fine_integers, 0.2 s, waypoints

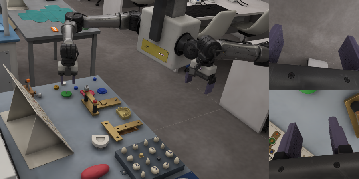R 578 -133 129, -2 -4 -100, -85 53 0, 46. L 333 474 346, 0 0 -100, 0 -100 0, 94. Base. Camera 1318 1039 948, -63 -58 -52, -73 67 13
57793,-13282,12858,15134,-27121,322,4625,33298,47393,34599,31414,6,-3,9400,0,0,0

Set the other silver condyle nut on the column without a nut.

58927,-14384,12158,17462,-25735,499,4625,33285,47398,34601,31412,7,-10,9400,7,19,-1
